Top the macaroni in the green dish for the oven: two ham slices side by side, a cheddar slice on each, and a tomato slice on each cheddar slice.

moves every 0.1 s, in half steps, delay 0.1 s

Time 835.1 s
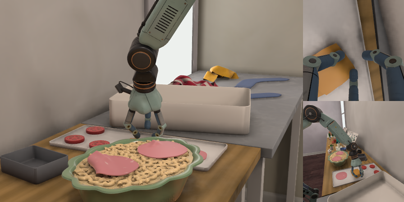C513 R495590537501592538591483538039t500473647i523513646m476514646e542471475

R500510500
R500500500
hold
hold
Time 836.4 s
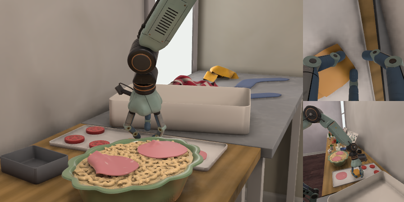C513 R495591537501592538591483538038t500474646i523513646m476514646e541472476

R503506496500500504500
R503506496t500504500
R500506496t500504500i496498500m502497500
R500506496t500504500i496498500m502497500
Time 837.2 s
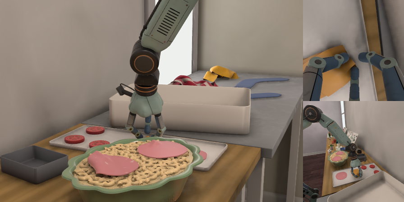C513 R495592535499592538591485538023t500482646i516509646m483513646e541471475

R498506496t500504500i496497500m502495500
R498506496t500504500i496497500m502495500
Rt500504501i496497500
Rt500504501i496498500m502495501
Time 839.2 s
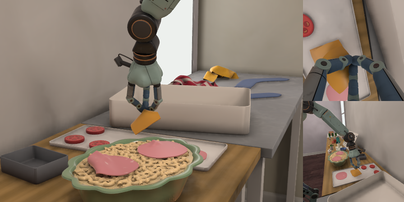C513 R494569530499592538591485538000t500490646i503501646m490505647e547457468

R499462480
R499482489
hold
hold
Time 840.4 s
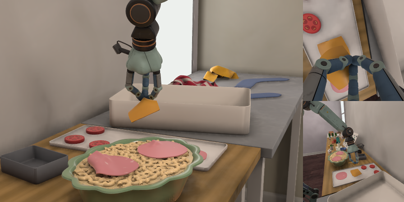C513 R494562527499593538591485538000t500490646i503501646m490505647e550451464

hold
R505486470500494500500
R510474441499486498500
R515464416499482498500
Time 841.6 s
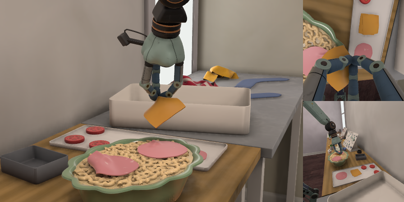C513 R503551479488593534570484569000t500490646i503501646m490505646e566430442

R519512398496478497500
R513518417496482497500
R507524440497486499500
R497534477497492499500
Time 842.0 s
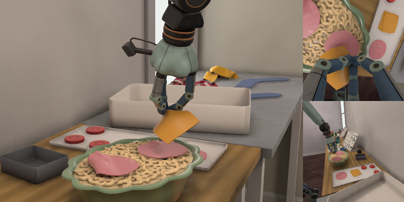C513 R507554459486594531559483579000t500490646i503501646m491505646e569428435

R490544507
R486546525
R485544532
R485534532
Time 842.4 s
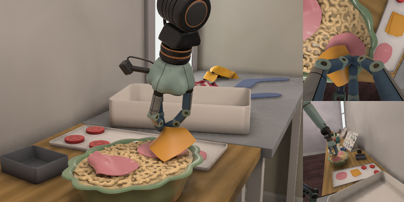C513 R504564461485594530557484581000t500490646i503501646m491505646e562432436

R486528530
R487524527
R488520524
R492510515
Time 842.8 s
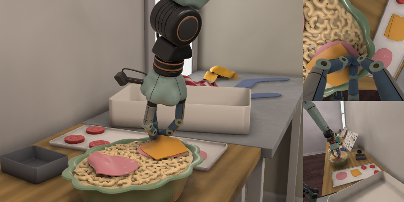C513 R501570467485594529557484581000t500490645i503501646m491505646e555437440

hold
hold
hold
R498500501
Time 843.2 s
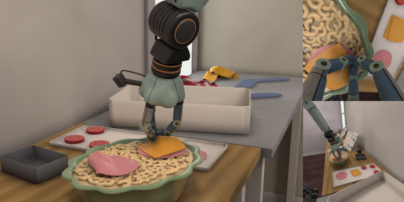C513 R501570468485594530557484581000t500490645i503501646m491505646e554438441

R497500504t500506497i492496494m510495494
R498498505t500496500i505504499m499501498
R498498505t500495501i509507500m496502500
R497496506t500484501i520513501m485509501
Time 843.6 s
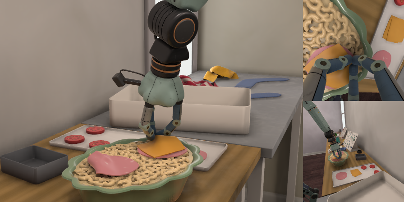C513 R500570469485594530557484581002t500489645i505502645m491505645e554438441

R497496506t500483501m485509501
R497492504t500488501i512507501m489506501
R498486501t500505500i496498500m504498500
R495472494500494500500t500506500i496497500m504498500
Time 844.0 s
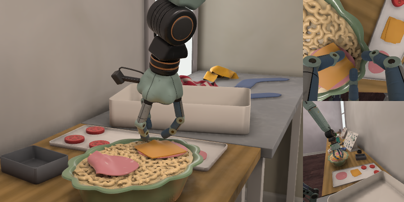C513 R500569470485594530557484581037t500472647i522513647m477513647e555438442

R490462480502486499500t500506500i495497500m505497500
R479468455503482501500t500503500m502498500
R467482432501478502500t500504498i495497498m505497498
R458492416500474500500t500503500i497499500m503498500
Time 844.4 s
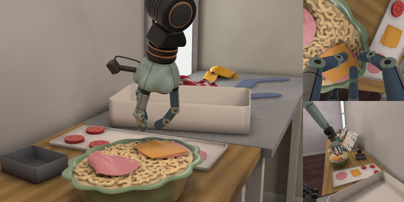C513 R496562463482594529548483586024t500480647i517510647m482510647e558434439

R457502410500472500500t500504499i495497498m505497498
R462516418500476500500t500501501i500500501m501500501
R468526433500482500500t500503499i496497498m504498498
R480534458500490500500t500499500i502501501m499501501
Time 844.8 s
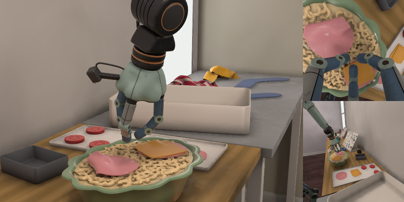C513 R488564445477594526532482593016t500484646i514508646m486508646e555436432

R493536481
R497524495
R500510500
hold
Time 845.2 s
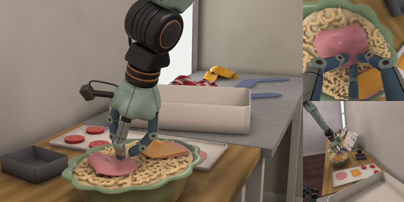C513 R486570441476594525529482594018t500483646i515508646m486508646e549440429

hold
hold
R500504500498498501500
R500508500
R501510502
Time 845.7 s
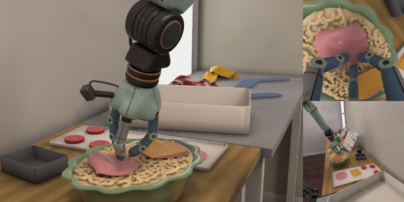C513 R486570441476594525529483594018t500483646i515509646m486508646e549440429

R500512500
R500512500
R500512500
R500500500t500500501
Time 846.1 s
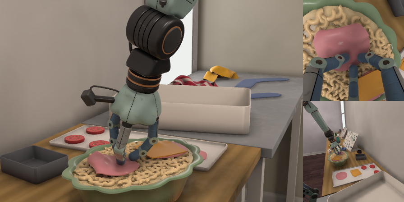C513 R486572441476594524528483594018t500483646i515509646m486509646e548441430

hold
hold
hold
Rt500499500
hold
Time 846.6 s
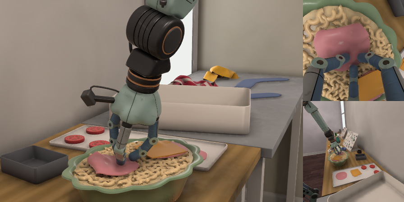C513 R486572441476594524528483594018t500483646i515509646m486509646e548441430

hold
R505500502
R511502503
R512502505
R513502504
R513502504
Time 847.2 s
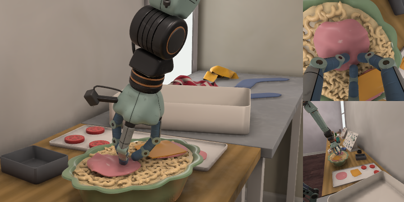C513 R487572442475594524528483594018t500483646i515509646m486509646e549441430

R513502504
R513502504
R512500505t500499501m499500500
R508496503
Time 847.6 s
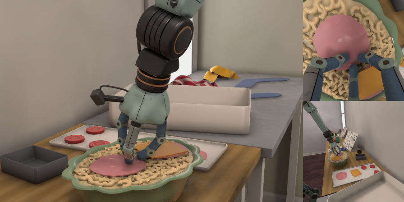C513 R490572442475594524528483594018t500483646i515509646m486509646e550440430

R503492501
R500480500
R500468500t500501499
R500476500
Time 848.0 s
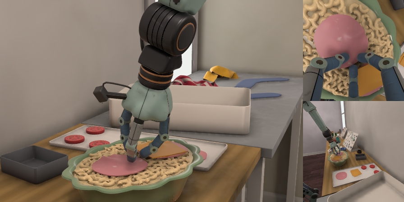C513 R491570443475594524528483594019t500482647i515509646m485509646e552438431

R500492500
hold
hold
R499476507500508500500t500495500i504503500m496503500
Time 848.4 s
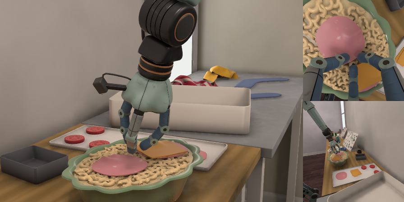C513 R491567443476594524528483594018t500483646i515509646m485509646e554436430

R500454513501516502500t500490500i508505500m492505500
R502450535501522502500
R504460559502524499500
R502482582502528499500
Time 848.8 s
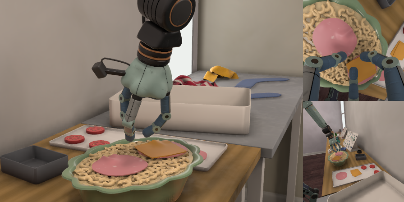C513 R491560446477594527538483591033t500475646i521512646m479512646e559433431

R504502595502532499500
R504514599502532499500i501500500m499500500
R505520597503532501500
R506522598503534501500
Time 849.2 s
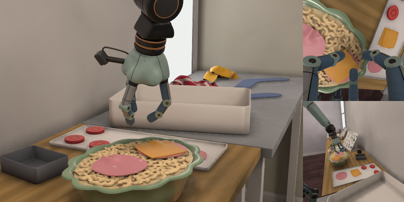C513 R492558466485594531557482580037t500473646i523513647m477513646e558435438

R506522598503532501500
R504522599503532501500
R504522599503532501500
R504522599502532499500
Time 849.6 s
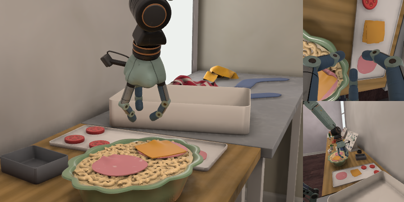C513 R493563488493593535575482564038t500473646i523513647m477513646e552441447

R504522599502532499500
R505524597503532501500
R505526597503532501500
R503534593503532501500
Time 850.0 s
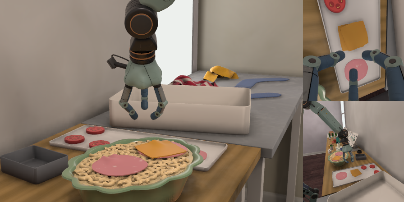C513 R494568509502593536588482543038t500473646i523513647m477513646e548450458

R506544589503528501500
R507558573503516501500
R505568556503506501500
R503562532
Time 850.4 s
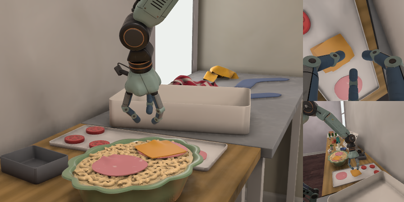C513 R496578528509593536595482525038t500473646i523513647m477513646e543462469

R502546512
R502524504
hold
R500500500
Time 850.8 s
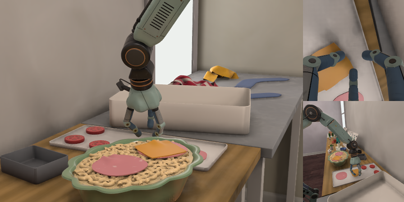C513 R496588533509593537595481525038t500473646i523513647m477513646e541470473

hold
hold
R501504497501500502500
R501506497501500506500
R499508498
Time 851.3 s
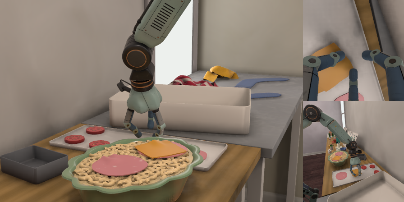C513 R496588533508593537595482524038t500473646i523513647m477513646e541470473

R499508498
R499510498
R500510500
R500512500
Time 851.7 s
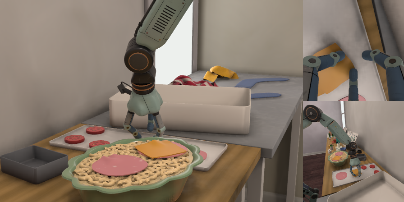C513 R496590532506593537596484525038t500473646i523513647m477513646e540470473

R500512500
R500500500
Rt500499501
Rt500499501
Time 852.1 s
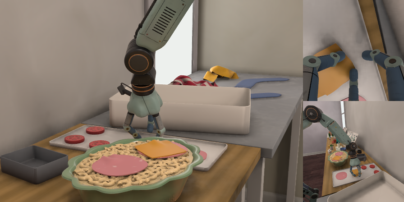C513 R496591532506593537596484525038t500474646i523513647m477514646e540471473

R502500499
hold
hold
R500504500
R500506500
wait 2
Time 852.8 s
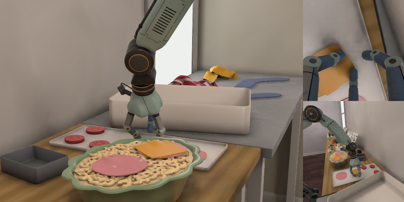C513 R496591532505593537596484525037t500474646i523513647m477514646e540471473

R502508499502500504500t500504500i496498500m504498500
R503508496501500506500
R503508496500500504500t500504500i496498500
R501508497t500505500i496498500m503497500
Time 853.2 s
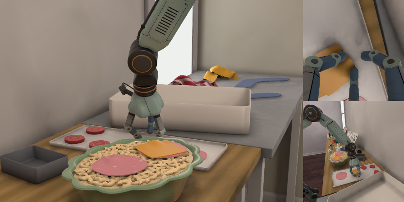C513 R496591532502593538596487525032t500476646i521512647m480513646e541470473

R500508496i496498500m503497500
R500508496t500505500i496498500m502496500
R502508495t500505500i496497500m502496500
R502510495i496497500m502496500
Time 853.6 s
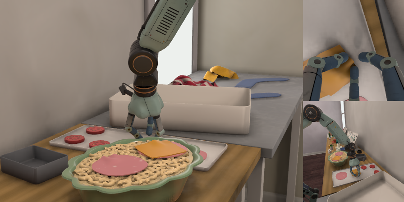C513 R495591531502593538596488524023t500481646i516510647m483512646e541470473

R502510495t500504500i496497500m502497501
Rt500499500i495498500m502497501
R503510496i495498500m503497501
Ri495498500m503496500
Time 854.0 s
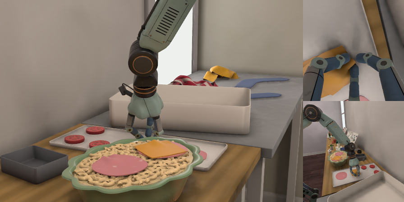C513 R495592530502593538596488524015t500484646i512507647m487510647e540470473

Ri495497500m504496500
Ri495497500m504496500
Rt500498501i495497500m504496500
Ri494496499m504495500
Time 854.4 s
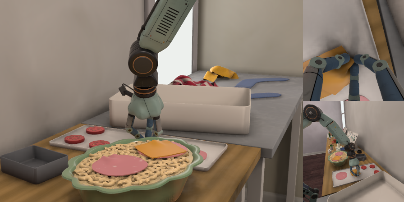C513 R495592530502593538596488524009t500483645i507504648m490508647e540470473

Ri493496499m505495499
Rm505495499
R499502498t500501500i493497496m505495497
R499494498t500506498i488494492m510492493
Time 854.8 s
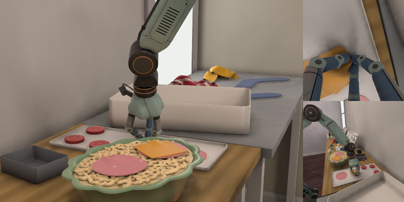C513 R496592530502593538596488524005t500483646i505502649m492506648e540470473

R499486498t500511495i484491488m515490489
R498474496
R498462496
R497448495t500510496
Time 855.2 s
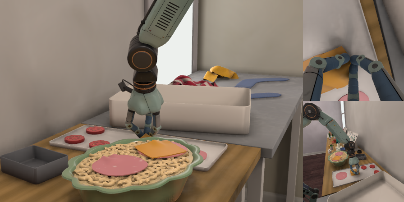C513 R495588530502593538596488524002t500483646i503499647m494503646e541468472

R498434492
R497424486m514493491
R496422479
R496428475
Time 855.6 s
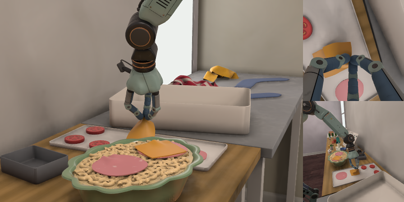C513 R495573527502593538596488525001t500484646i503499647m493503646e545458468

R497442477
R499462480
R499482489
R499494498
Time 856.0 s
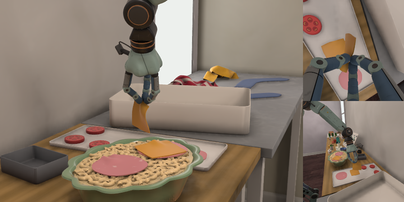C513 R495562522502593538596488525001t500484646i503499647m493503646e549450463

hold
hold
hold
hold
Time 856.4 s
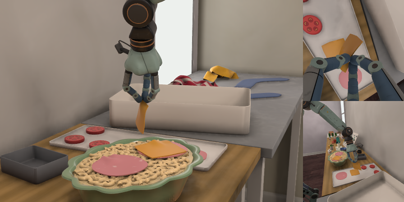C513 R495562522502593538596488525001t500484646i503499647m493502646e549450462

hold
hold
hold
hold
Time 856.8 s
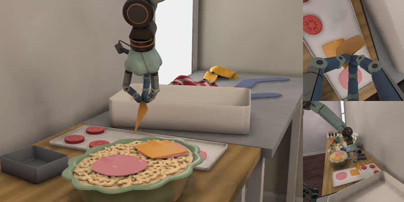C513 R494562523502593538596488524001t500484646i503499647m493502646e549450462

hold
hold
hold
hold
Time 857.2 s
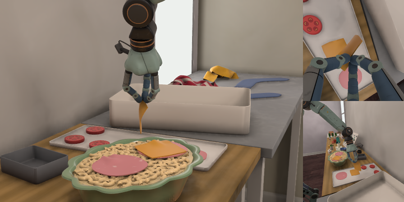C513 R495562523502593538596488524001t500484646i503499647m493502646e549450462

hold
hold
hold
hold
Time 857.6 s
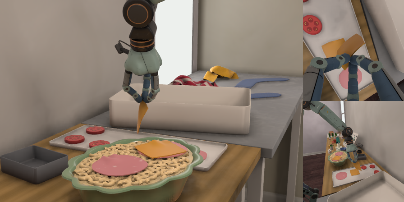C513 R495562523502593538596488525001t500484646i503499647m493502646e549450462

hold
hold
hold
hold
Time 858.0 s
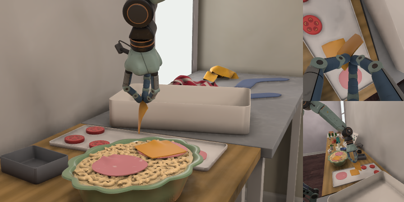C513 R495562523502593538596488524001t500484646i503499647m493502646e549450462

hold
hold
hold
hold
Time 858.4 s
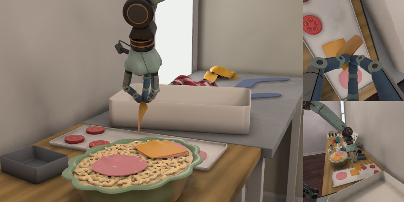C513 R495562523502593538596488524001t500484646i503499647m493502646e549450462

hold
hold
hold
hold
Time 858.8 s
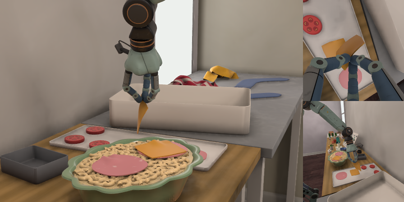C513 R495562523502593538596488524001t500484646i503499647m493502646e549450462

hold
hold
hold
hold
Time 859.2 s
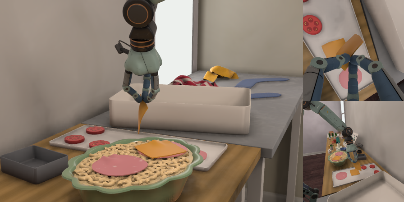C513 R495562523502593538596488524001t500484646i503499647m493502646e549450462

hold
hold
hold
hold
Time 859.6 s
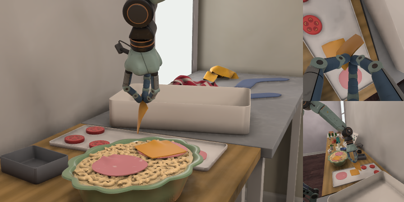C513 R495562523502593538596488525001t500484646i503499647m493502646e549450462

hold
hold
hold
hold
